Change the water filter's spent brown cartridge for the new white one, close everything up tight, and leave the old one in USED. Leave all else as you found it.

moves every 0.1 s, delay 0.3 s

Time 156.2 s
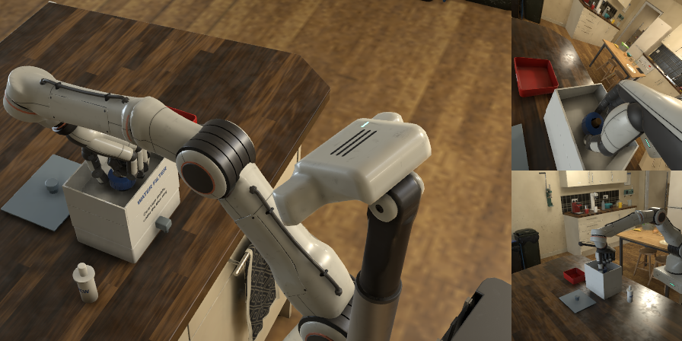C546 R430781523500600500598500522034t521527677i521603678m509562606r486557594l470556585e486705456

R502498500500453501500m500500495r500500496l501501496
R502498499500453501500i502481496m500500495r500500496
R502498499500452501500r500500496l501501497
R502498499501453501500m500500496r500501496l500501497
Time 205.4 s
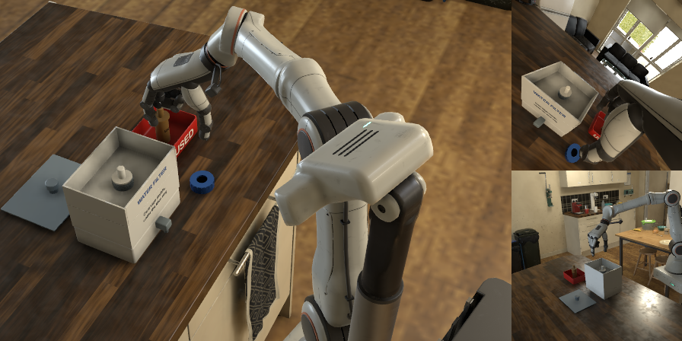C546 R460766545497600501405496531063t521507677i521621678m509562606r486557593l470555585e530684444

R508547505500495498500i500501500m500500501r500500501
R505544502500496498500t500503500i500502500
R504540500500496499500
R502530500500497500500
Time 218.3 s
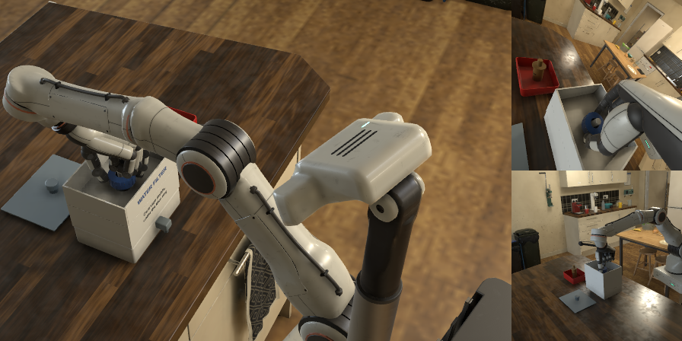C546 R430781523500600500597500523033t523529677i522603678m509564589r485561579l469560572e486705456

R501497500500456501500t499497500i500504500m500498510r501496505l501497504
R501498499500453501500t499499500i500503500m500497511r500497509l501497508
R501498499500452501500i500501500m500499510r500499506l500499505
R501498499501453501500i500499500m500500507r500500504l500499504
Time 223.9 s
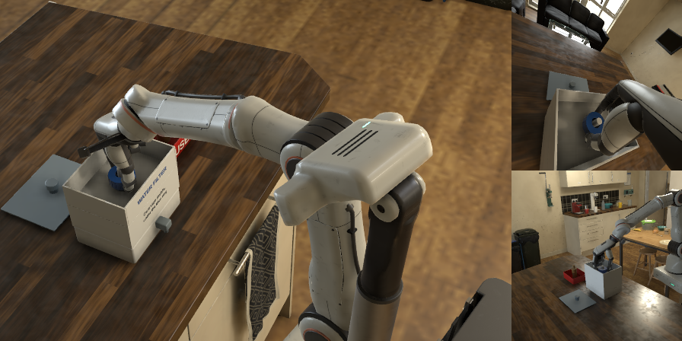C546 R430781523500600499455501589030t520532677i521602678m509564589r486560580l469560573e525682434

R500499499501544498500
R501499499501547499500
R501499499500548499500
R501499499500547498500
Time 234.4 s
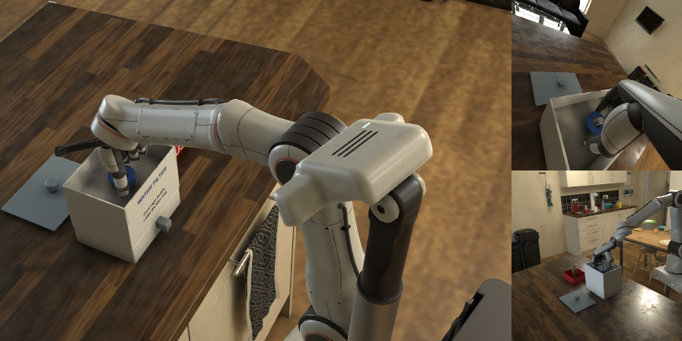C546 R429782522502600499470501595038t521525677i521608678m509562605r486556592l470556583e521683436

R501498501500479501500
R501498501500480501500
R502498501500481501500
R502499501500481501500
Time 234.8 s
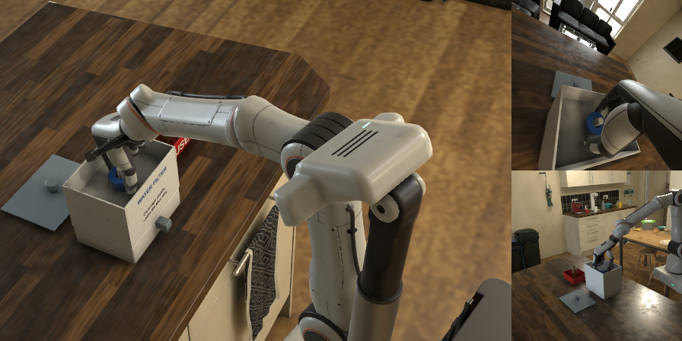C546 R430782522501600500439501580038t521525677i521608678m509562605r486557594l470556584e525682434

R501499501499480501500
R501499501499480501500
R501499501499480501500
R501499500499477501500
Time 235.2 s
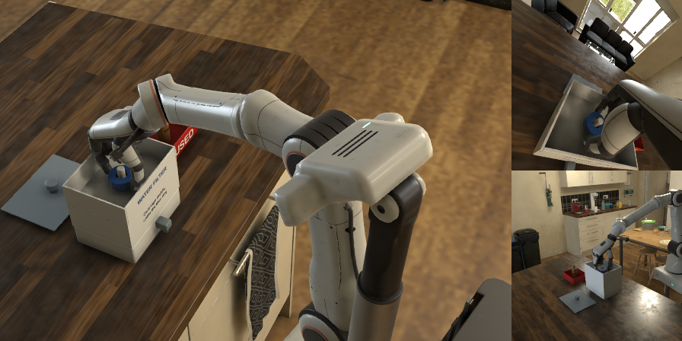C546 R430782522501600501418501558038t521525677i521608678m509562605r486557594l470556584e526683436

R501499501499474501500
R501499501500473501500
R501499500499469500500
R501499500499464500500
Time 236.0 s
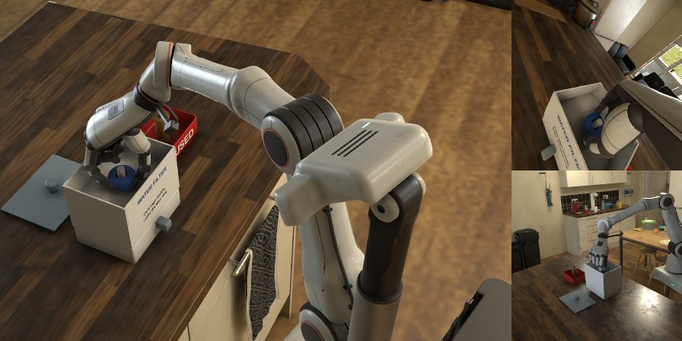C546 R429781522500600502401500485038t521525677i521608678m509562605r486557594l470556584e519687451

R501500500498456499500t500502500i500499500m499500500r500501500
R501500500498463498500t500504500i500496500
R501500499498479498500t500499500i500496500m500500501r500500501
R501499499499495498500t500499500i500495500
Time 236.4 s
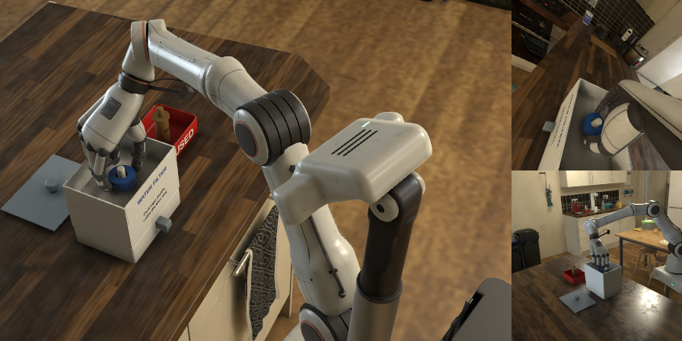C546 R430781523499600502439500421034t522528676i521605678m509562605r486557593l470556584e508698467

R501499499499506499500t500504500
R501499499500516499500t500512498i501491498m500501497r500500497l501500497
R501500500500530500500t501520496i502484496m500499495r500500496
R501499499500541500500t502520496i502482496m500500495r500500496l501501496
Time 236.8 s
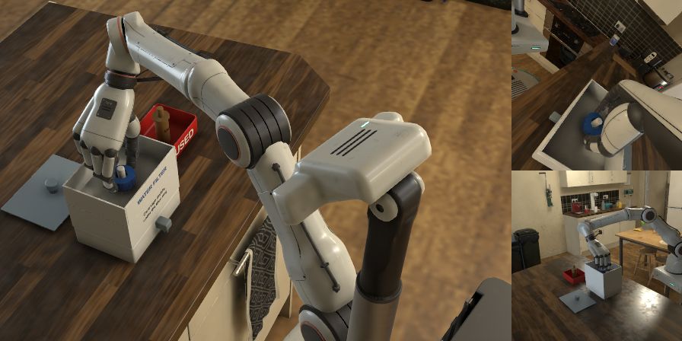C546 R430781523500600500460500408033t521527676i521602678m509561605r486557594l470556584e500706473

R501499499501546501500t503521496i502482496m500500495r500500496l501501496
R501499499501548501500m500500495r500500496
R501498499501545501500m500500496r500500496l500501497
R501499499502541501500m500500496r499501496l500501497
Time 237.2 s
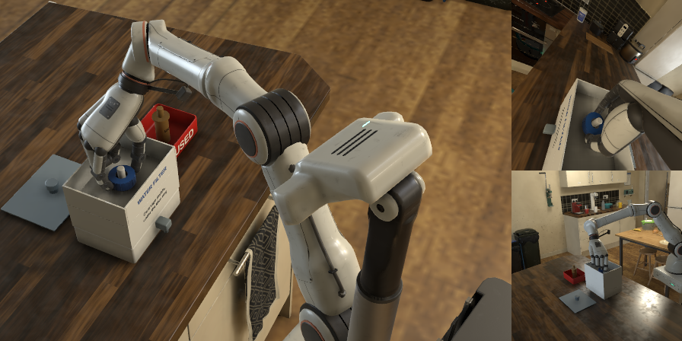C546 R430782523502600499422501437030t520530676i522601677m509561600r486557590l470556581e508698467

R501499498503538501500m500500496r499501496l500501497
R501498498502532501500
R501498498502527501500m500501496r500501496l500501497
R501499498502525500500
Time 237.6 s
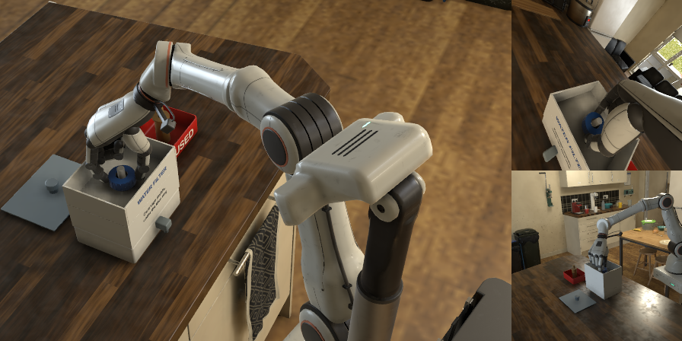C546 R429782523501600498400501490030t521530676i522601677m509561595r486557586l470558577e518688452

R501499498501524500500
R501499498501523500500m500502498r500502499l500501499
R501499498501521500500
R500499498501520500500
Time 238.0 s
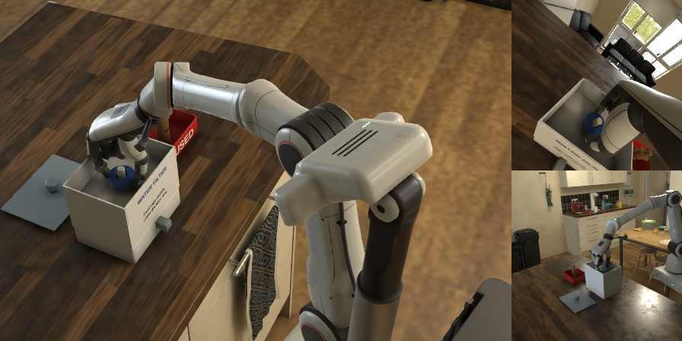C546 R430782523500600499408501539030t520531676i522601678m509562590r486558581l469559573e524684441

R500499498501520500500t504519496i502481496r499502499
R500499498501519499500
R500499497501520499500
R500499497501521500500
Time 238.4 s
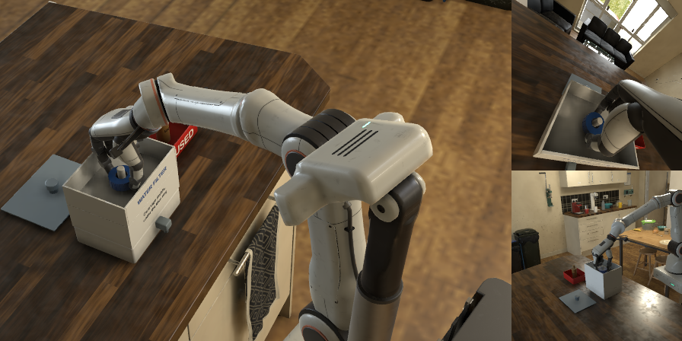C546 R430782523500600499425501566031t520531676i521601678m509564589r486560580l469560573e526683436

R500499498501522500500
R500499498500523499500
R500499498500523499500
R500499498500528499500
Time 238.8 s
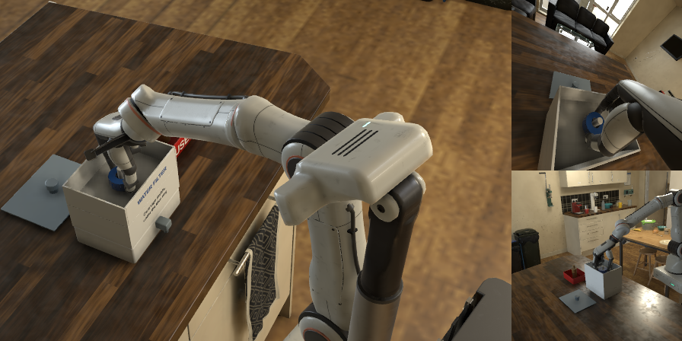C546 R430782523499600500449500586030t521531676i521602678m509564589r485561580l469560573e526682434

R500499498500538499500
R500499498500545499500
R500499498500548498500
R500499498500547498500
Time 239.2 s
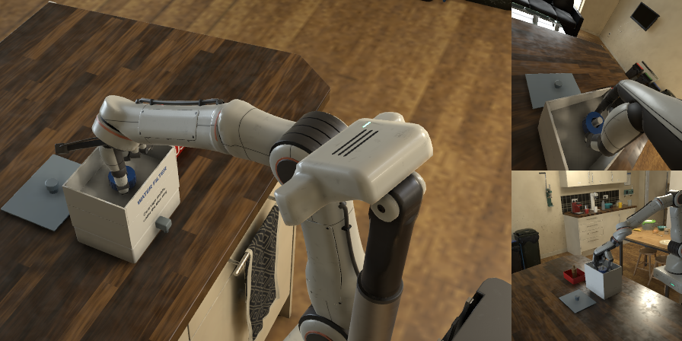C546 R430782523499600499487501599030t521532676i521602678m509564589r485561580l469560573e521683435

R500500499500547498500
R500500499500548499500
R500499499499546499500
R501500499499546499500
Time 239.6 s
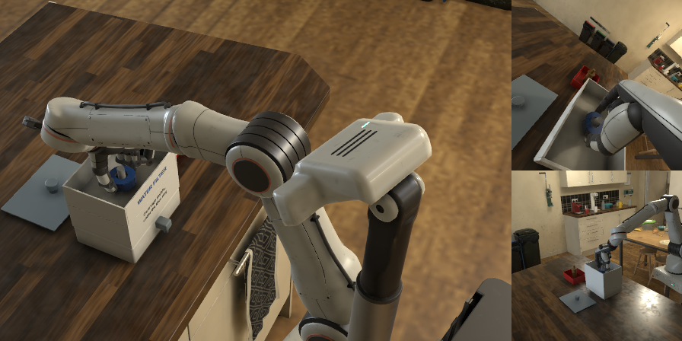C546 R430782523499600500555500583030t523532676i521602678m509564589r485561580l469560573e506689442

R501500499499536499500t500518497
R500500499499519500500
hold
hold
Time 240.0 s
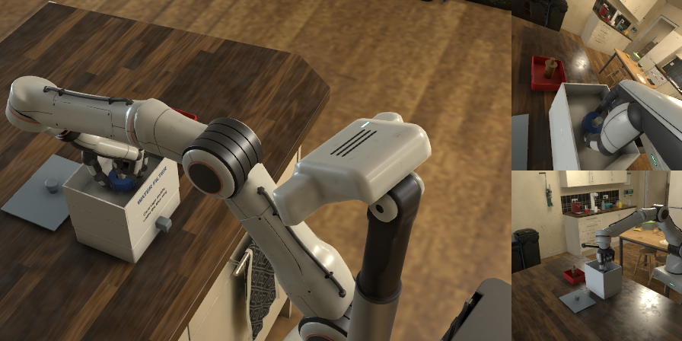C546 R430782523500600501595500530030t523532676i521602678m509564589r485561580l469560573e489702453

Rt500514497i502484497
R501500499500498499500t500505499i501494499
R501500499500496500500t500499500i500501500
R501499498500491500500t500499500
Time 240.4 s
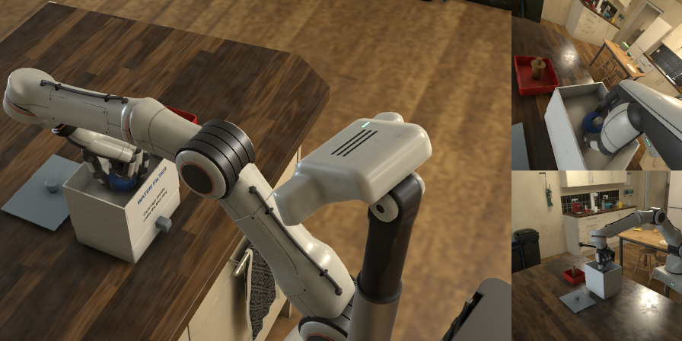C546 R430782523500600500598500520030t522532676i521602678m509564589r485561580l469560573e486706456

R501499499500476500500t500498500i500501500
R501499500500462500500t499498500i500502500
R502498499500455500500t499496500i500503500
R501498499500453501500t500497500i500503500
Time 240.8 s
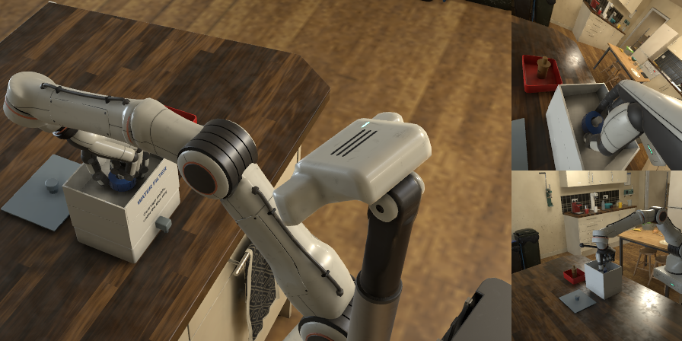C546 R430782522500600500595500532033t523530676i521604678m509564589r485561580l469560573e487704455

R501498499500453501500t500497500i500501500m500499505r500498503l501498503
R501498500500453501500m500497510r501496505l500498504
R501497500501454502500t499499500m500497510r500497509l501497508
R501497500501456502500m500499509l500499505
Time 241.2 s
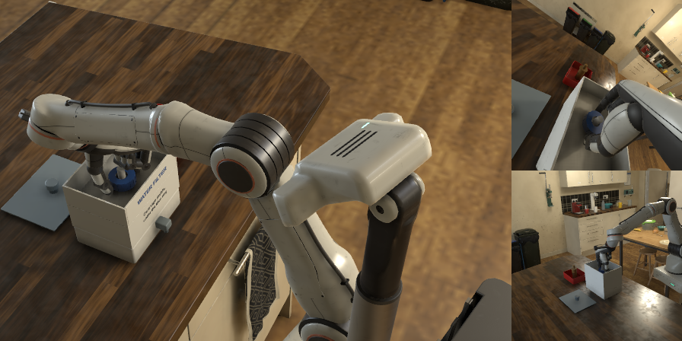C546 R430783522501600499554500584038t522527676i521608678m509564589r485561580l469560573e500692445

R502497499500460502500m500500507r500499505l500501504
R502498500500464502500r500500503l501500502
R502498500501472502500r500500503l501500502
R501498500501478502500r500500503
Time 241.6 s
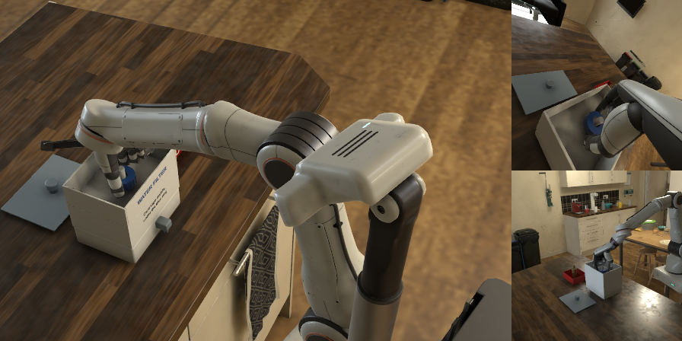C546 R429782522502600499489501599037t522526676i521607678m509561601r486558589l469557580e517684437

R501498501500480501500l500499501
R502498501500480501500l500499501
R502498501500480501500r500500501
R502498501500480501500m500500501l501499501
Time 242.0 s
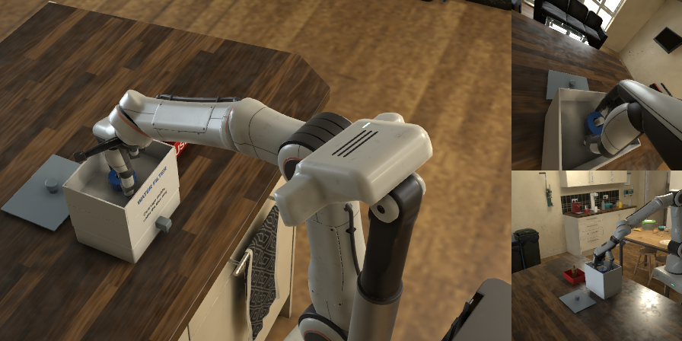C546 R429782522501600500453501588038t521526676i521607678m509561604r486557592l469557582e524683434

R501499501500481501500l501499501
R501500501499481501500l501499501
R501499501499481501500
R501498501499481501500
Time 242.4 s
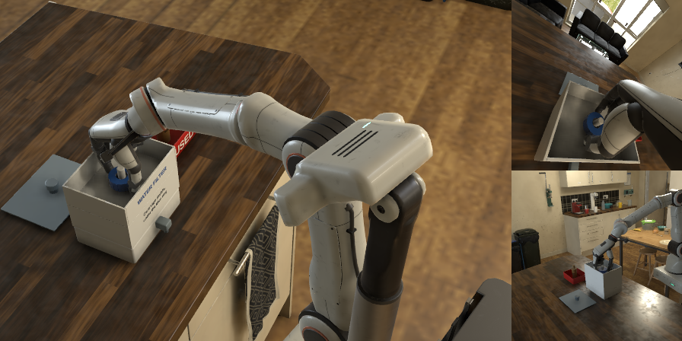C546 R430782522501600501426501567037t521526676i521607678m509561605r486557593l469556584e526683435

R501499500499478501500
R501499501500475501500
R501499501499474501500
R501499500499473500500
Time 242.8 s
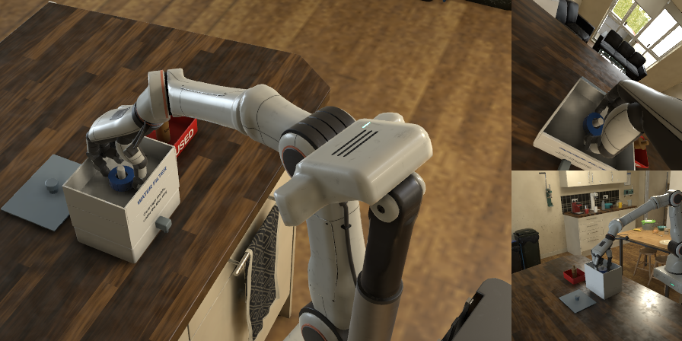C546 R429782522501600500409501542037t521526676i521607678m509561605r486557593l470555584e525683438

R501500500499467500500
R501500500499462500500
R502500501498457500500
R502499500498453500500t500501500i500498500
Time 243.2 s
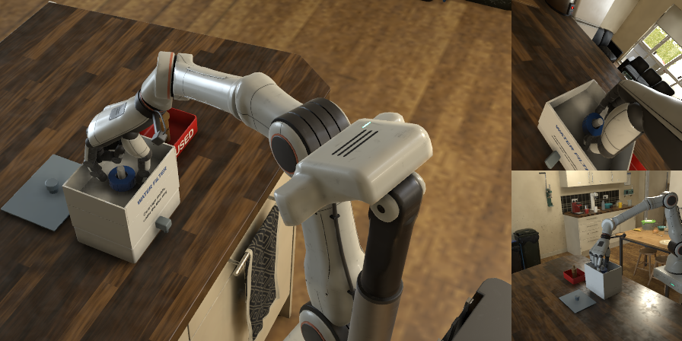C546 R429782522501600501400501502038t521526676i521607678m509561605r486557593l470555584e521685446

R502500500498452499500t500504500i501496500
R501500500498453499500t500501500i500499500
R501500500498468499500t500505500i500495500
R501500499498487498500t499500500i500495500
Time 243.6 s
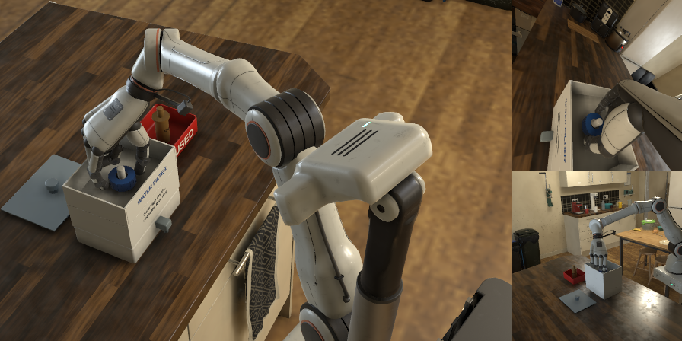C546 R430782522499600502421500439037t521526676i521607678m509561605r486557593l470555584e512693461

R502499499499501498500i500495500
R501499499499509499500t500504499
R501499500500521499500t501513498i501491498m500500497r500501497l500501497
R501499500500536500500t502520496i502484496m500499495r500500496l501501496
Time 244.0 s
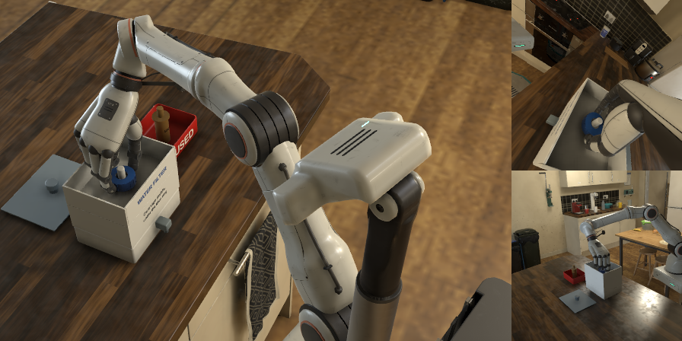C546 R430782523499600500449500414033t521528677i522602678m509561605r486557593l470555584e503703471

R501499499500546501500t502520497i502482496r500500496
R501499499501548501500t502521497i502481496m500500495r500500496l501501496
R501498499502545501500m500500495r500500496
R501498498502540501500t503520496r500501496l500501497
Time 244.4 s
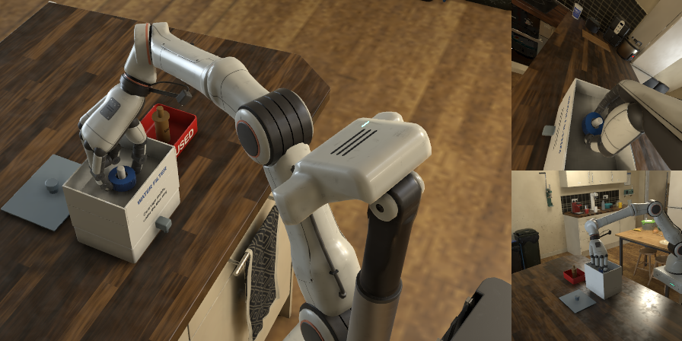C546 R430782523501600499419500441030t520530676i522601678m509561601r486557590l470556581e509697466

R501499498502537501500m500500496r500501496l500501497
R501499498502532501500m500500496r500501496l500501497
R501498498502526501500
R501499498501523500500m500501496r499501497l500501497
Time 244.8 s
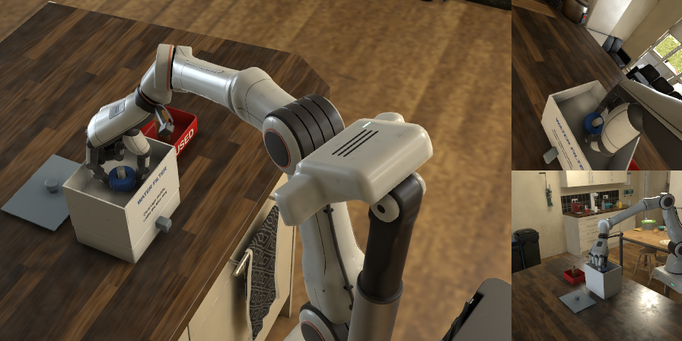C546 R429782523501600499400501495029t520530677i522601678m509561596r486557586l470557578e519687450

R500499498501522500500
R500499498501522500500
R500499498501521500500m500502498r500502498l500501499
R500499498501520500500
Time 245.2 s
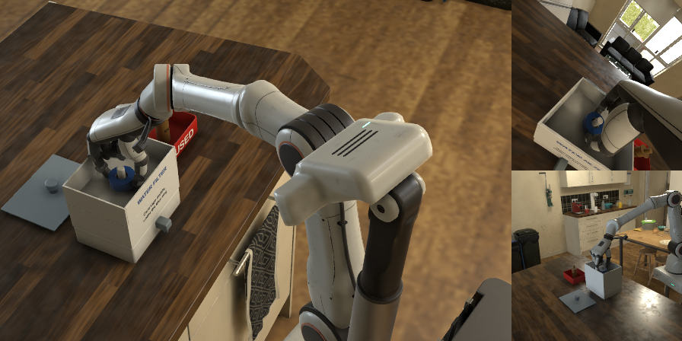C546 R430782523500600499409501540029t520531676i521601678m509561591r486558582l469559574e524684441

R500499497501519500500
R500499497501519499500
R500499498501519499500
R500499498501520500500
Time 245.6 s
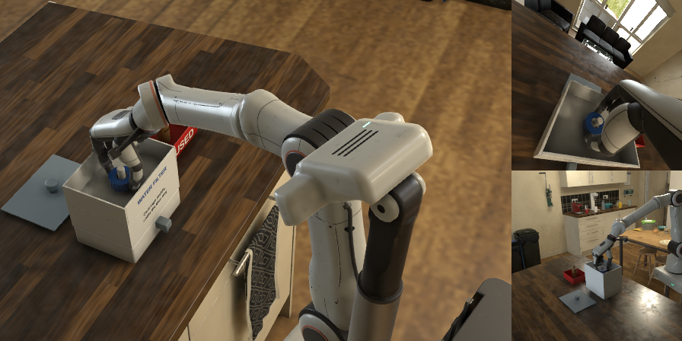C546 R430782523500600499426500567030t520531676i521601678m509564589r486560580l469560572e526683436

R500499497500523500500
R500499498500525499500
R500499498501526499500
R500499498501531499500t505518497r499501499
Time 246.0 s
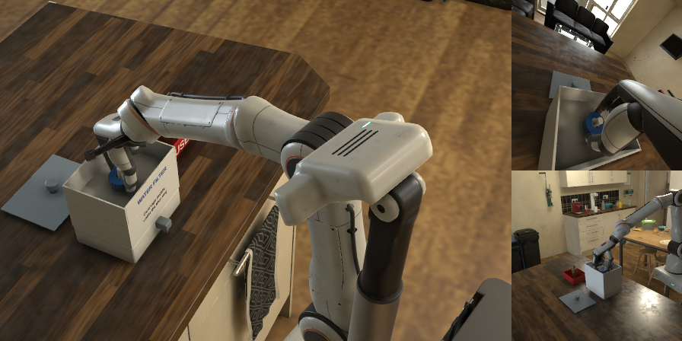C546 R430782523499600499449500586030t519532676i521602678m509564589r486560580l469560572e525683434

R500499498500539499500
R500499498500546499500
R500499498500548498500
R500499499500549498500
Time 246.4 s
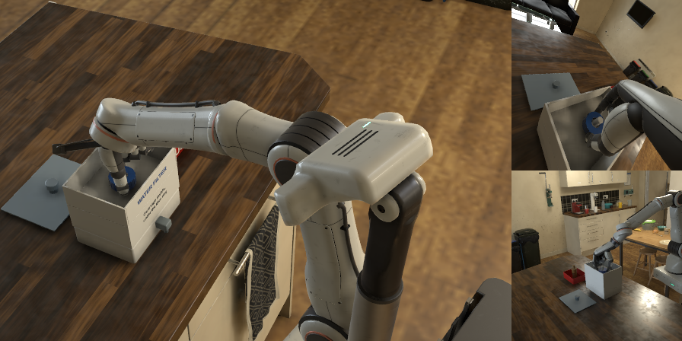C546 R430782523499600500484500599030t520532676i522602678m509564589r486560580l469560572e521683436

R500499499500547498500
R501499498499547499500
R502499498499547499500t509517496i500480495
R500499500499545499500t512516497i500482496
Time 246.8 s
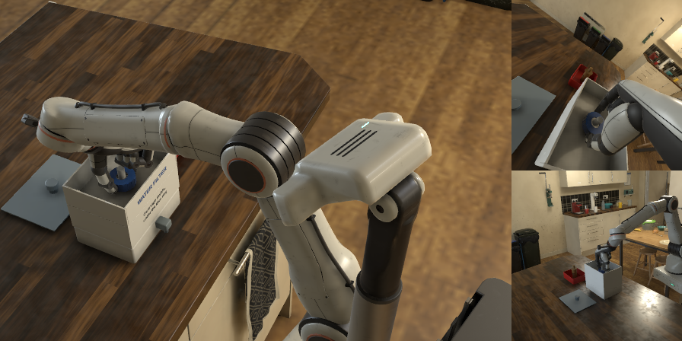C546 R430782523499600501560500580030t518532676i523602678m509564589r485561579l469560572e504690443

R499500500499533499500t512516497
R500500501499515500500t513516497i502481496
Rt514517497
Rt514518497
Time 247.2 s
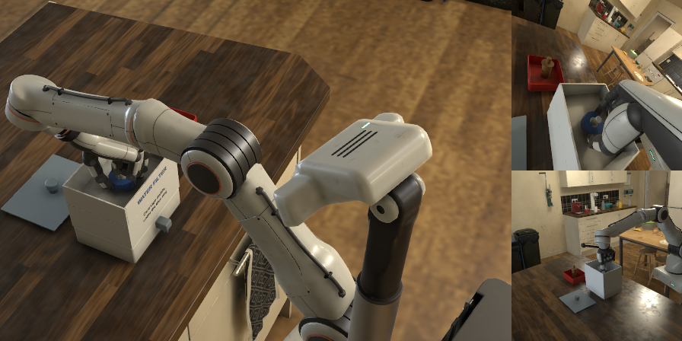C546 R430782522500600500596500527029t515533676i522602678m509564589r485561579l469560572e488702454

R500500499500501500500t509516497i501482496
Rt503507499i500492499
R501500499500500500500t499500500i499500500
R501500499500498500500t499499500i500501500
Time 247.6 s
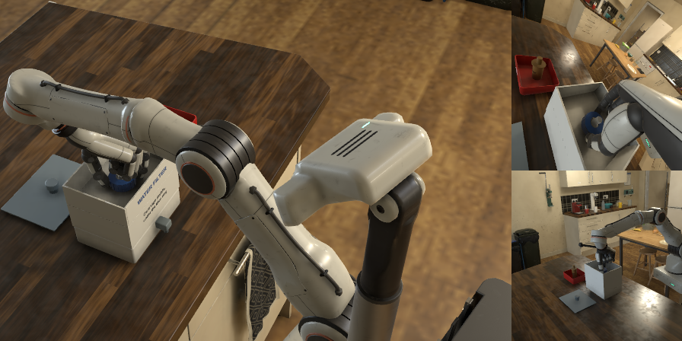C546 R430782522500600500598500521030t519532676i522602678m509564589r485561579l469560572e486705456

R501500499500495500500t500498500i500502500
R501500499500482500500t500498500i501502500
R501499500500466500500t500496500i501503500
R501497499500457501500t500498500i500501500
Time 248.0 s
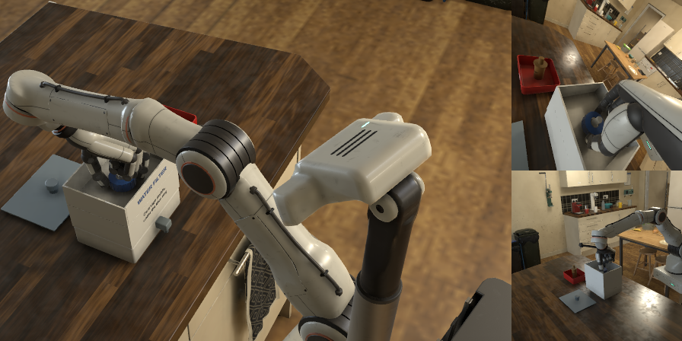C546 R430782522500600500597500524033t518530676i522604678m509564589r485561579l469560572e486705456

R501497499500453501500
R501497499500458501500t503505501i499496500m500498517r501496515l501496513
R501498499501475501500i499495500
R501498500501493501500t502505500i499500500r501498512
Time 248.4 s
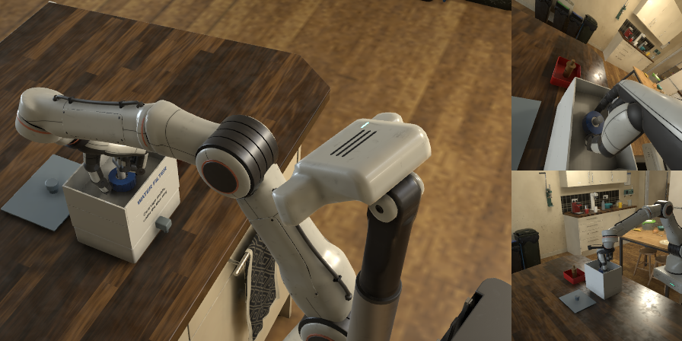C546 R430783522500600499572500569037t518527676i522607678m509564589r485561579l469560572e495696448

R501498500501505501500t501502499i500495499m499501503r500500502l501500502
R501499500501514500500t501509498i501488498m500500497r499501497l501500497
R501499500500529500500t502516496i503481496m500499495r499500496
R501499500500543500500t502518496i502480496m500500495r500500496l501501496
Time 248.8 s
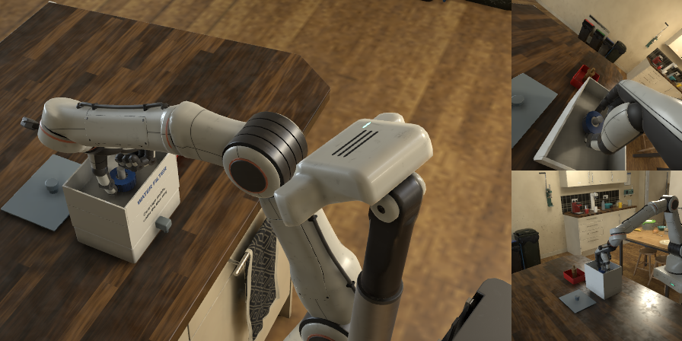C546 R430782522500600499549500587031t521532677i521606679m509562605r486557594l469556585e505690443

R501500500500546499500t505519496i502479496m500500495r500500496l501501496
R500499501500545499500t510519496m500500495r500500496
R500499501500532500500t514519497i501481496m500500496r500501496l500501497
R500500501499514500500t514519497m500500496r500501496l500501497
